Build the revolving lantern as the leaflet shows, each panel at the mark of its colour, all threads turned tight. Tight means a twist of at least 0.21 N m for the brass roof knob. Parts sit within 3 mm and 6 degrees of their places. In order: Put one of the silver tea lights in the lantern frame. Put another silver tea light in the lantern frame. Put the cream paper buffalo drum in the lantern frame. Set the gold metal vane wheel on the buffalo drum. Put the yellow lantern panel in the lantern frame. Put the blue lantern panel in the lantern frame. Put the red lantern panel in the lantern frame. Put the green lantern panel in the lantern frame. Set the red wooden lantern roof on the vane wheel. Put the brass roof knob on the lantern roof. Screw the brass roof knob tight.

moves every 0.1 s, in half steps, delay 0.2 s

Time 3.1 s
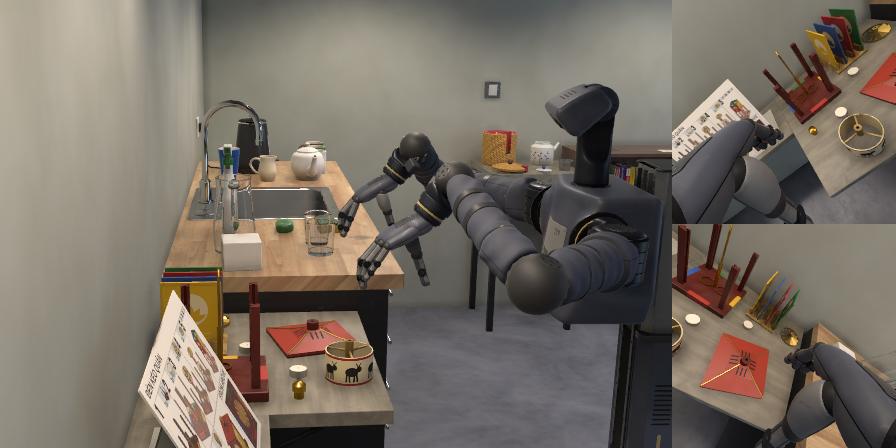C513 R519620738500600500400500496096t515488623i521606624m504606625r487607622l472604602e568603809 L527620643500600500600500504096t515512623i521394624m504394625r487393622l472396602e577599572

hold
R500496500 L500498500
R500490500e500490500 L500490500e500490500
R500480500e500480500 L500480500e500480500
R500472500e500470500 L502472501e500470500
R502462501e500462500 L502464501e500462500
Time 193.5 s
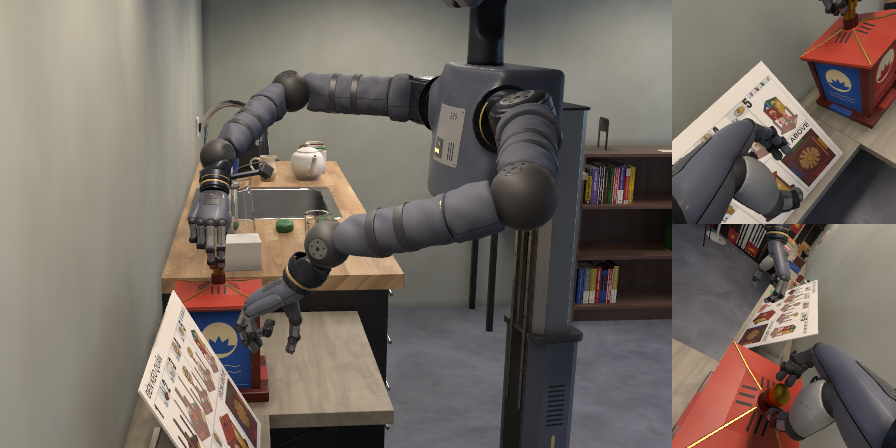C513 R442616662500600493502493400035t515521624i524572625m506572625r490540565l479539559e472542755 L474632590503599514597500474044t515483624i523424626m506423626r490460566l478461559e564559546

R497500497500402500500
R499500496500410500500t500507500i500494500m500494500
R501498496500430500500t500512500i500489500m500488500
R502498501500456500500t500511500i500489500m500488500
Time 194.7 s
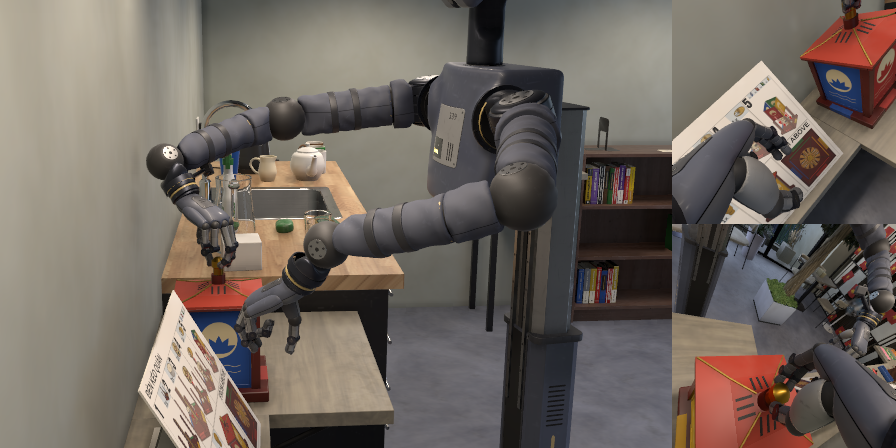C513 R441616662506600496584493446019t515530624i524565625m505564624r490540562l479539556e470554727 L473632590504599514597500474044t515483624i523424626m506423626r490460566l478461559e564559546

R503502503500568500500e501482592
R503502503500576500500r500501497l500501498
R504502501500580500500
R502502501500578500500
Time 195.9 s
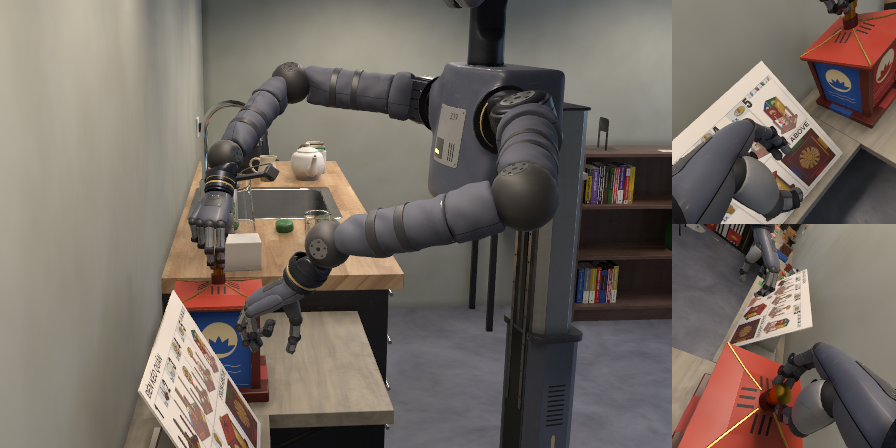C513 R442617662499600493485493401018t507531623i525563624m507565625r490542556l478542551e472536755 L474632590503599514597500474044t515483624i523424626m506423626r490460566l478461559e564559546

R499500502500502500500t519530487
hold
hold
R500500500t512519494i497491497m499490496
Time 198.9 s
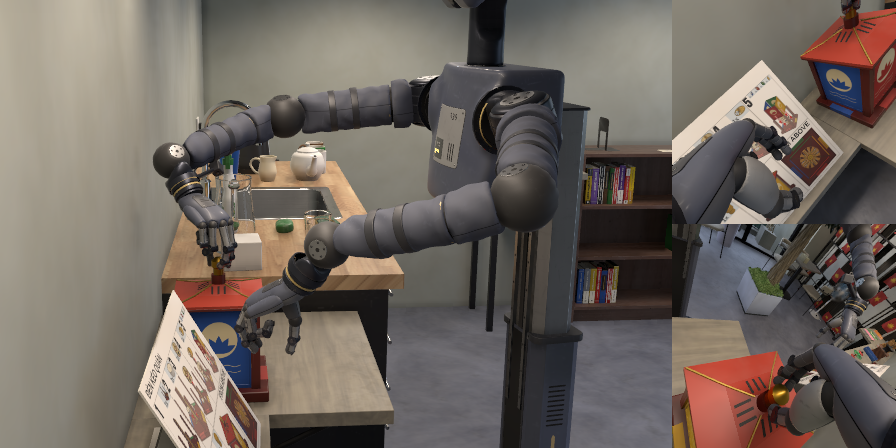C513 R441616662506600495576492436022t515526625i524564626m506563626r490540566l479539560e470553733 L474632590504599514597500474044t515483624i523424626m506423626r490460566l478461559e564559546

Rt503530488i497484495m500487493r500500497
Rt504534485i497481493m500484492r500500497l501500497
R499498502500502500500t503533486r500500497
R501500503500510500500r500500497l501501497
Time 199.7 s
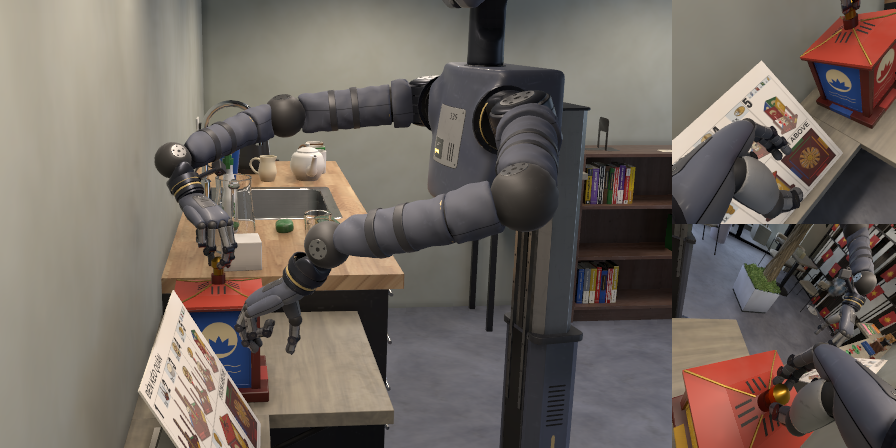C513 R441616662505600495569493428019t514529624i525562625m507564625r490540560l479540554e470553735 L474632590503599514597500474044t515483624i523424626m506423626r490460566l478461559e564559546

R500504500500538500500t510532486i496484494m498482491r500501498l500501498
R498504499500528500500
R498504499499518502500t514532486m498481491r500501499
R496502499499510502500
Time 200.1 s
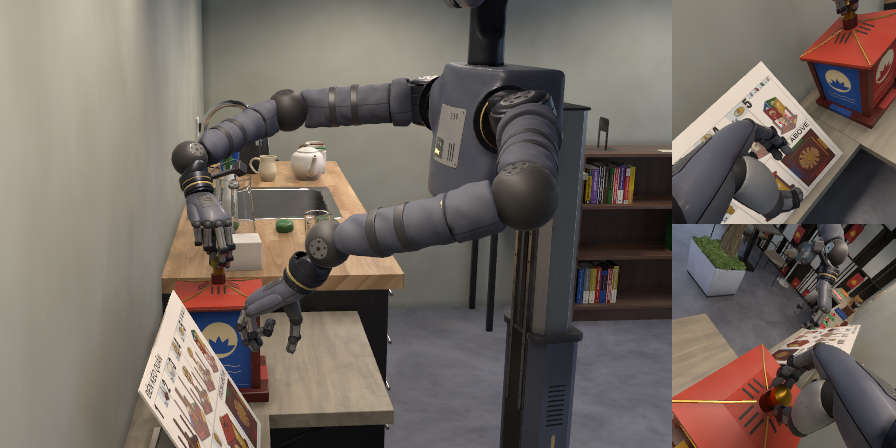C513 R442617662504600494545493411018t507530623i525560625m507565625r490541557l479540552e471551746 L474632590503599514597500474044t515483624i523424626m506423626r490460566l478461559e564559546

R496502501500504500500t517533486r499501499l500501499
hold
Rt519533486r499501499
hold
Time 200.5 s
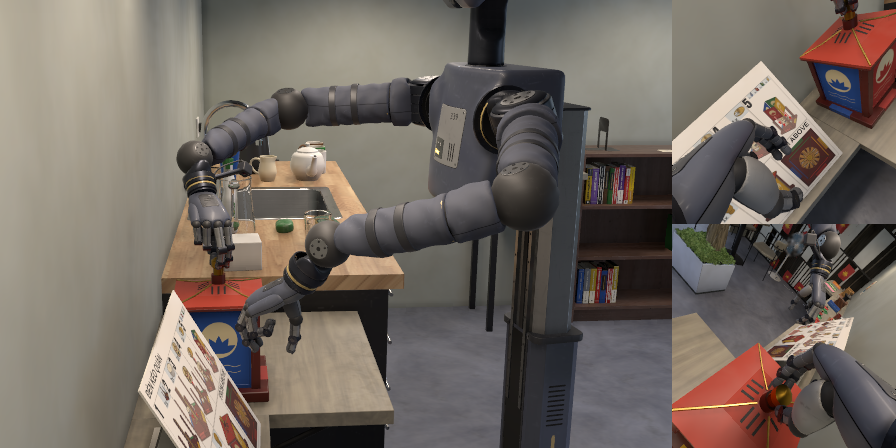C513 R442617662503600493540493409017t507530623i525560625m507565625r490542556l478541551e471551749 L474632590503599514597500474044t515483624i523424626m506423626r490460566l478461559e564559546

Rt520533485m498480491
R496504499500504500500
R496504499500512500500
R497502501500522500500t520534485i496484494m499481491
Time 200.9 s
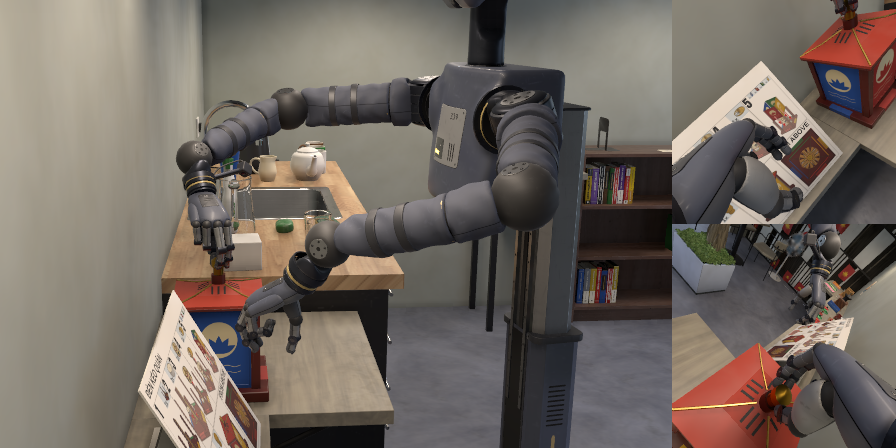C513 R442617662503600493540493409018t508530623i525560625m507564625r489543556l478542551e471551748 L474632590503599514597500474044t515483624i523424626m506423626r490460566l478461559e564559546

R497504501502538501500
R498504499502550501500e505462532 Le500498500
R499502502499548502500t521534484i495483493
R501502503498540499500
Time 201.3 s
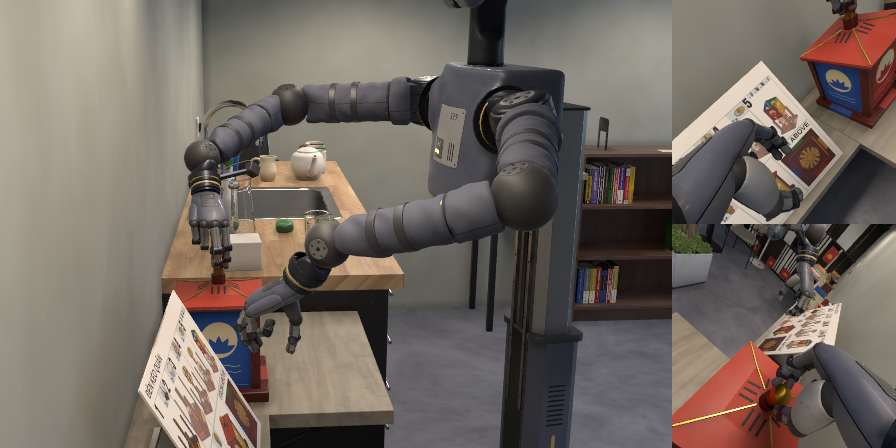C513 R442617662502600493521493402017t509530623i526560625m507564625r489543556l478542551e471549752 L474632590503599514597500474044t515483624i523424626m506423626r490460566l478461559e564559546

R499502502500528500500
R499502502500520500500
hold
R501502503500506500500
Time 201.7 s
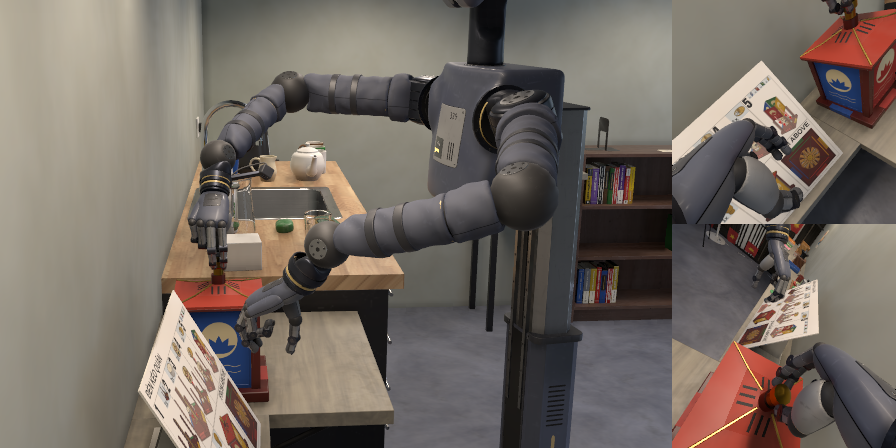C513 R442617662500600493497493400017t508530623i526560625m507564625r489543556l478542551e472542756 L474632590504599514597500474044t515483624i523424626m506423626r490460566l478461559e564559546

hold
Rt522532485i494482492m498480490
hold
R499502502
hold
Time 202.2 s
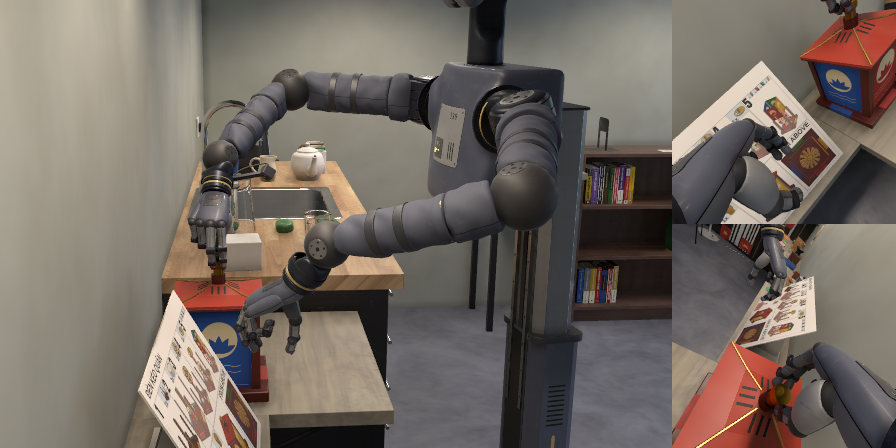C513 R442617662500600492495492400017t508530623i526561625m507564625r489543556l478542551e472540756 L474632590504599514597500474044t515483624i523424626m506423626r490460566l478461559e564559546

R499502502502512501500
R499502502502520501500
R499502502500520500500
R499502504498518499500
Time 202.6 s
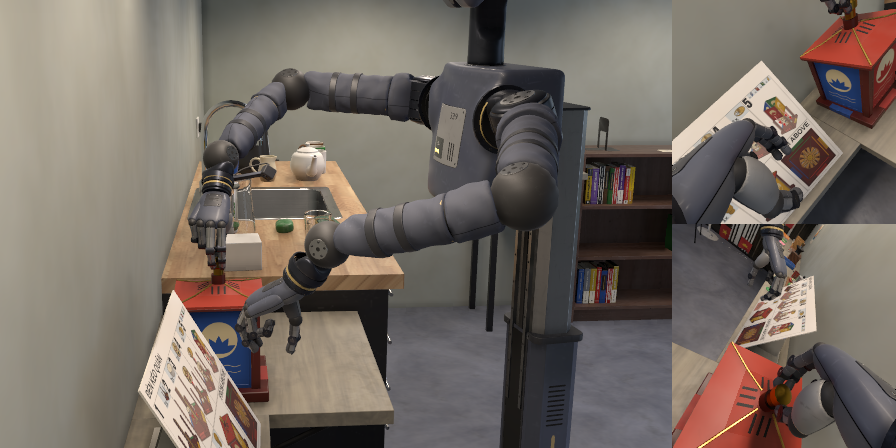C513 R442617662499600493493493401017t507530623i524561625m506564625r489543556l478542551e472539755 L474632590503599514597500474044t515483624i523424626m506423626r490460566l478461559e564559546

hold
hold
hold
hold
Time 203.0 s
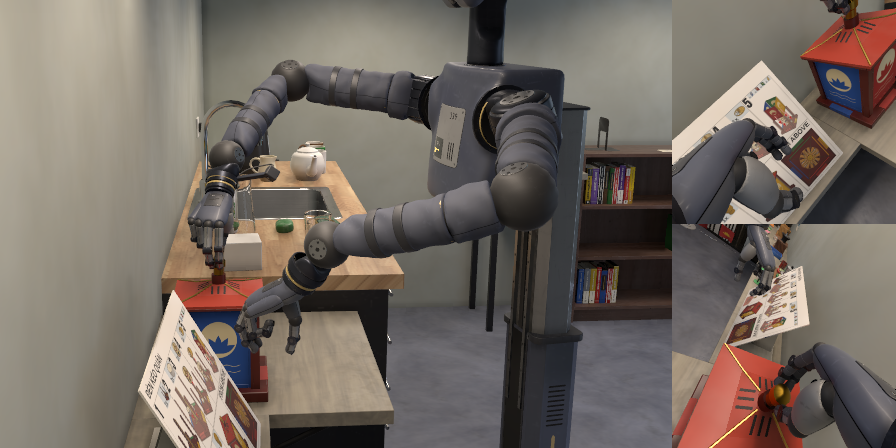C513 R441617662499600492483492402017t508530623i523562625m506563624r489543556l478542551e473535755 L474632590504599514597500474044t515483624i523424626m506423626r490460566l478461559e564559546

hold
hold
Rt522534485m499483492
hold
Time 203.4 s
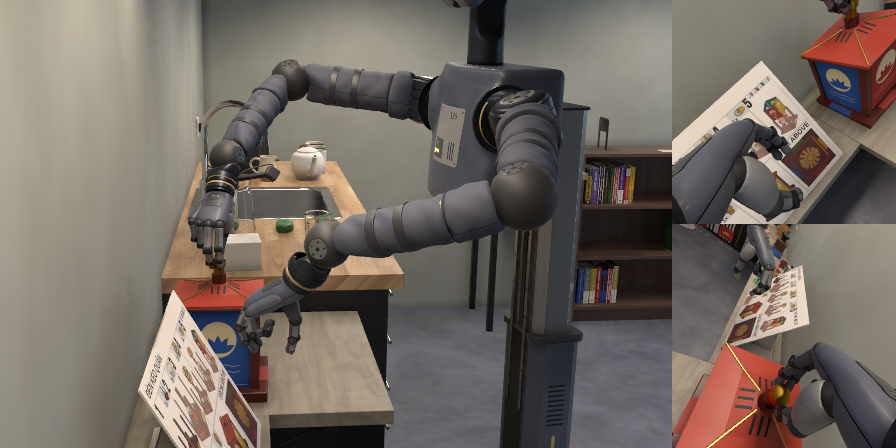C513 R442617662499600493483492402017t508530623i523562625m506562624r489543556l478542551e473535755 L474632590504599514597500474044t515483624i523424626m506423626r490460566l478461559e564559546

hold
hold
hold
hold
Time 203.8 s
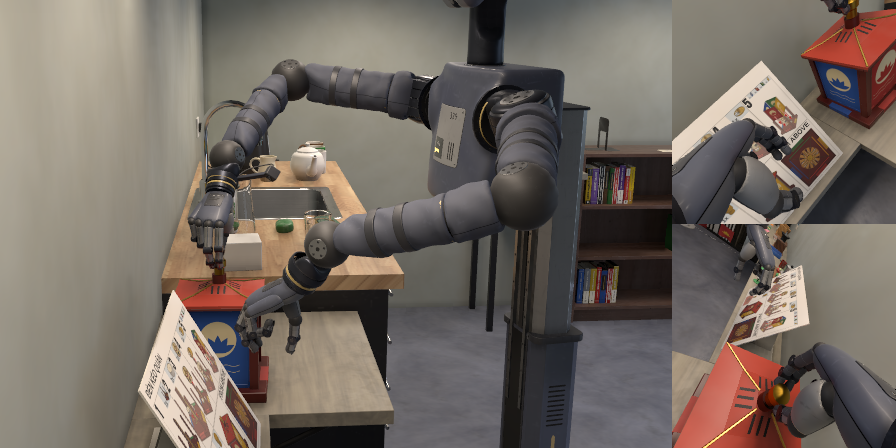C513 R442617662499600493483493402018t509530623i523563625m507562624r489543556l478542551e473535755 L474632590504599514597500474044t515483624i523424626m506423626r490460566l478461559e564559546

Rt513523493i498486496m499489495
Rt504506499i500497499m500497499
Rt500499500i500501500m500501500
Rt500498500i499502500m500502500
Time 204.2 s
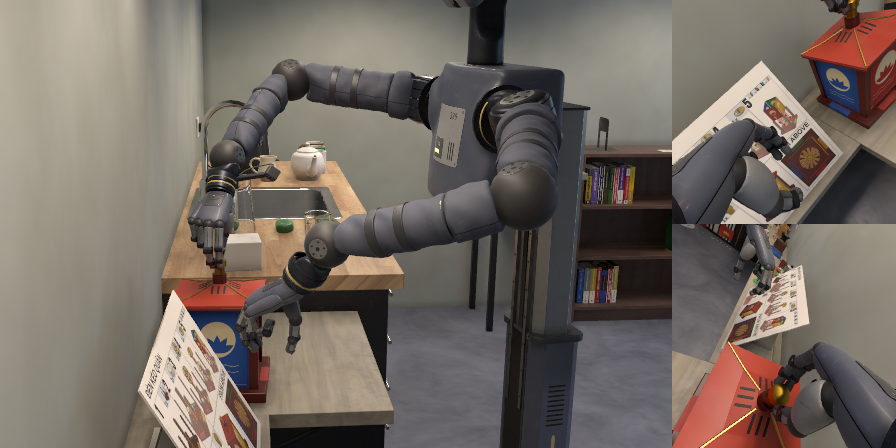C513 R442617662499600493482493402018t509529623i523563626m507562624r489543556l478542551e473535755 L474632590504599514597500474044t515483624i523424626m506423626r490460566l478461559e564559546

Rt501497500i499503500m500503500
R501500498t502495500i500505500m500505500r500500501l500500501
Rt504493500i500508499m500509500r500500503l500499504
Rt504495501i501506500m500506501r500499504l500499503
